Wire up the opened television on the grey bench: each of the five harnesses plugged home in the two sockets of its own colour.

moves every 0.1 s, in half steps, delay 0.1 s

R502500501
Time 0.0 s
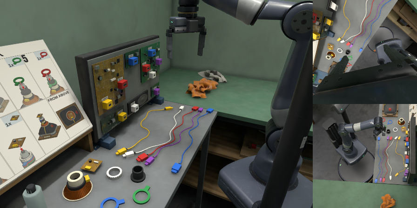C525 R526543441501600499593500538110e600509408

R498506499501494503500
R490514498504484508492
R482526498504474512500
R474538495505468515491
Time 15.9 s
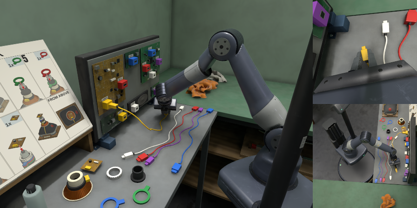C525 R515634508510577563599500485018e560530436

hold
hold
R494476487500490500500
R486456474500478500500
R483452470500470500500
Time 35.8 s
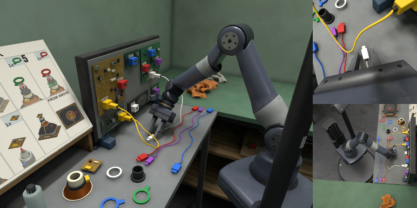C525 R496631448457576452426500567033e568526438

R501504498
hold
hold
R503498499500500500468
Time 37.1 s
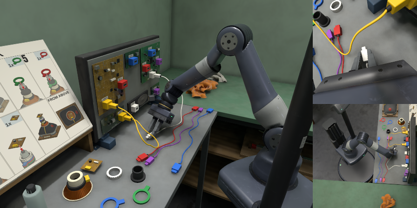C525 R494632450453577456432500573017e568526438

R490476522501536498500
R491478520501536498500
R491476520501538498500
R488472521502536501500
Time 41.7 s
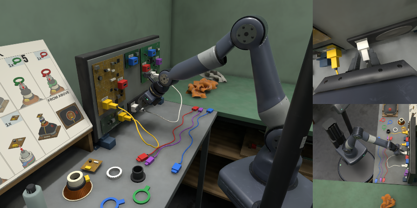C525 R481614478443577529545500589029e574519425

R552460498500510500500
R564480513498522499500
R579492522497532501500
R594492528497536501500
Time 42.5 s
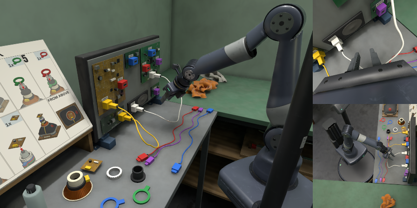C525 R511605484456577546573502568032e593511416

R597496537498540499500
R593498538498540499500
R583500541498538499500
R573504539498538499500
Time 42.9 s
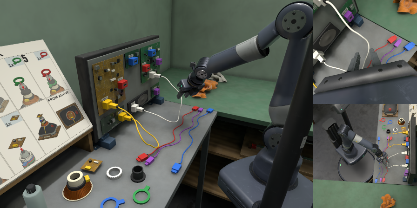C525 R534604492473578556591503540032e600509412

R560508539498540499500
R547510534498538499500
R539514533498538499500
R534516529496538499500
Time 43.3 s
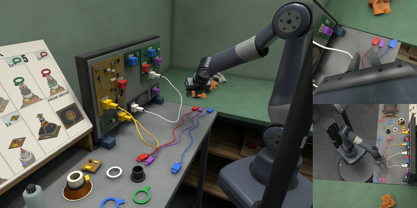C525 R547606500490579560599503512032e600510414

R530516530498538499500
R526518529498538499500
R523520525498538499500
R519520524498538499500
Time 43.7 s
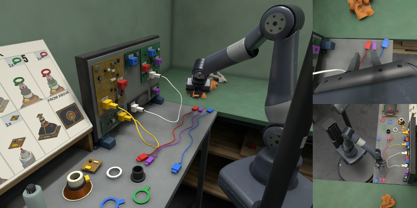C525 R552610507508580559599502484032e594511421

R515522523498538499500
R513526522498538499500
R507534522497538501500
R499540519497536501500
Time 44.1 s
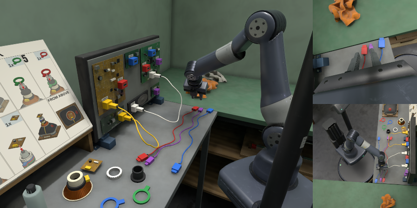C525 R556616512525581553590501456032e587515429

R491544514498530499500
R484540509498524499500
R490524505
R499506502500504500500
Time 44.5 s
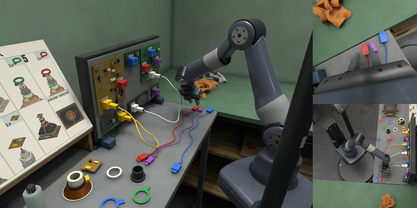C525 R553624515535582545579500439032e577522439

R503498499
hold
R501498498499498502505
R499500496494490504500
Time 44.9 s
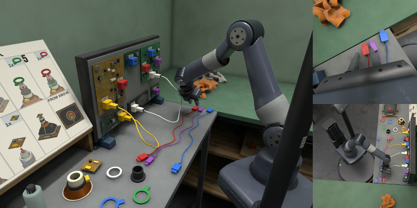C525 R553625515536582545578500437032e576523440

R496502492489480507500
R495506490486476510500
R495510490484476509500
R495520490484478509500
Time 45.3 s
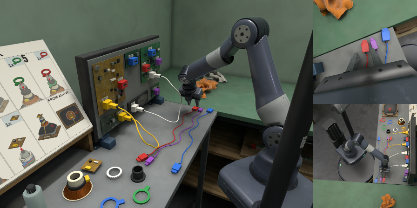C525 R552626513525587542586500449037e579521439

R495530490486480510500
R496532492489486507500
R499526496495494502500
R501516496
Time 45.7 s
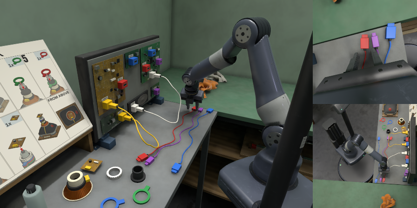C525 R551632512516592536592500460037e581521440

hold
hold
hold
R505500510
R509504522
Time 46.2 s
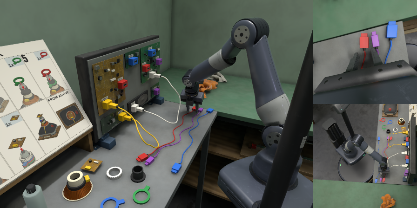C525 R551634511515592536592500461037e580522441

R513504528
R514502526
R511500523
R510500519
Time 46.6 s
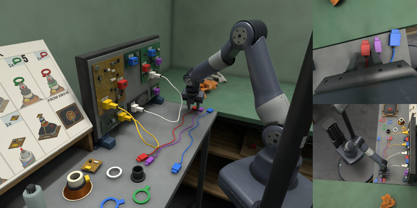C525 R553635517515592536592500460037e581523444

R507498511
hold
hold
R501500498500500500463
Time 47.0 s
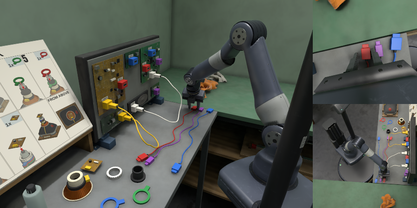C525 R554635519515592536592500460037e581524446

hold
hold
R503498499
hold
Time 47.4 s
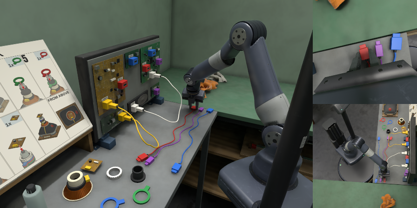C525 R554635519515592536592500460025e581524446

hold
hold
R513468498502488501500
R526436499502476501500
R529410502504468501500
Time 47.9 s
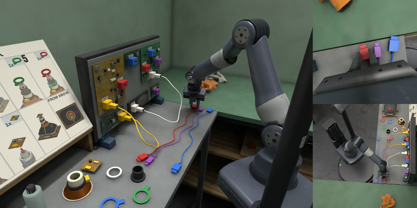C525 R555630519513592537594500466025e583523444

R525398507504464499500
R519388511504462499500
R514388514506462500500
R510388514506462502500
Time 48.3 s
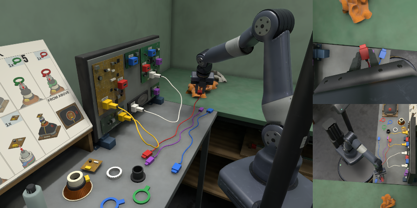C525 R560608521501591542600502493025e594515432

R507390511504462501500
R503392510504462499500
R494400504504462499500
R469414493503462499500
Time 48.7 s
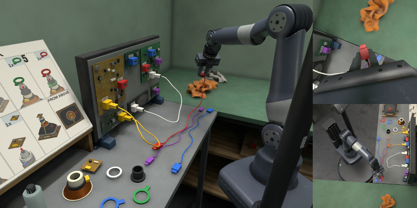C525 R561584524488589544598503521025e601511423

R444436479501462498500
R420462469499462497500
R405480463499462497500
R397490460497462497500
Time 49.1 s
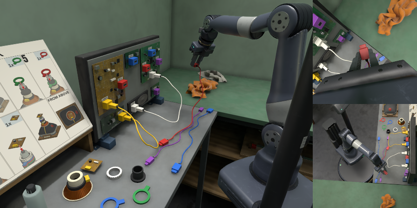C525 R547572519478589539588501548025e601511421

R396494458497460497500
R396498458497462497500
R394500457497462497500
R397504456497462497500
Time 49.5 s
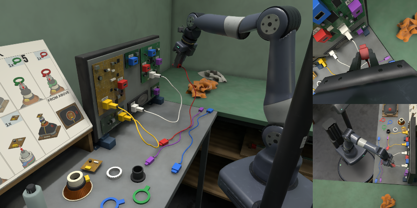C525 R523571510471591529570500571025e594512425

R401506455496462499500
R418506462498468499500
R439506469498476499500
R466504481500486500500
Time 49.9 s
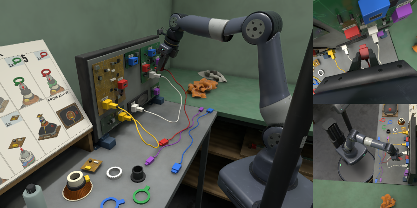C525 R503573501466592519549500587025e584516429

hold
hold
R504498499
hold
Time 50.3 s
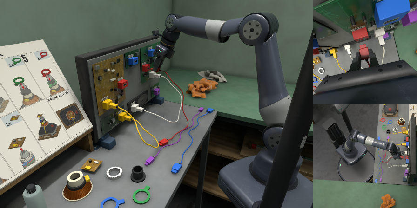C525 R500573500465592518546500589025e582517430

hold
R495498507
R489498513
R487498512
R488496509
R482498508
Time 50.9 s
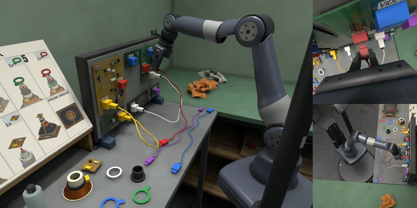C525 R498573502465592518546500589025e580518432

R477498511501500503500
R474500512502500505500
R469502514504500508500
R469502514
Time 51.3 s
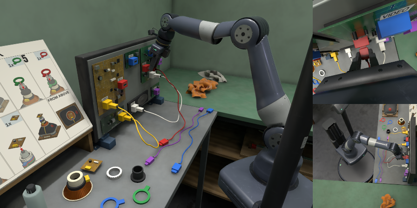C525 R495573503466592517546500589025e577521435

hold
hold
hold
R490500503502500505500
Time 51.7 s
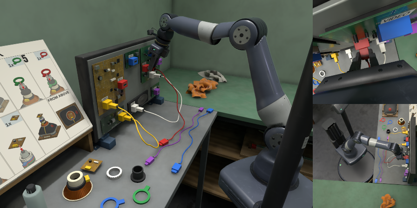C525 R494573504466592517546500589025e576521436

R503498499501500503500
R505498498
hold
hold
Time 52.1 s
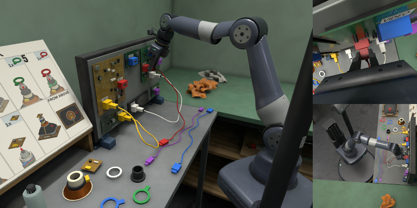C525 R494573504465592518546500589025e577520435

R503498499500500500512
hold
hold
hold
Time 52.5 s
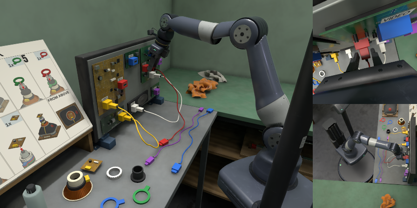C525 R495573504465592518546500589037e577520435

R505494498
R518472492
R532452482
R532464469501490504500
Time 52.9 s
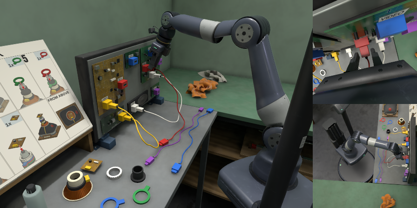C525 R497569503465592518546500589037e578520434

R523492460500480506500
R519510454499472508500
R519518447499468508500
R518528445499466508500
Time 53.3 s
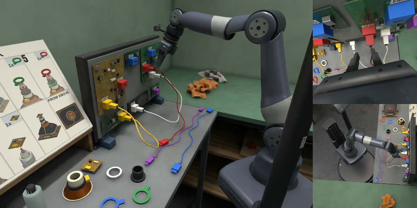C525 R502568493458590511531502595037e586515427

R515536446499464508500
R512544449497466508500
R510550450497466508500
R508556450499466508500
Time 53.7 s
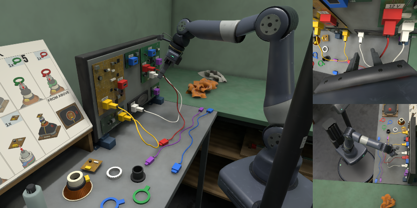C525 R504577482451587498505505600037e591512423

R510560448499466508500
R512564445497464508500
R515568442497464508500
R516572440499464508500
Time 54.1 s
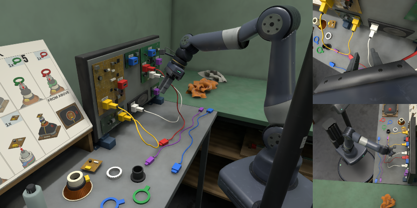C525 R506591470448584484478505597037e592512422

R518574438499466508503
R519580437498466510500
R519578437498466510500
R517578436499464508500
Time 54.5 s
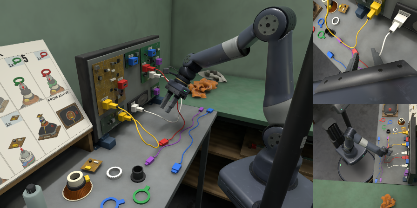C525 R510607456448580470454504589040e590513423

R516576438501466509500
R513566447500470506500
R511550459500476506500
R506526477
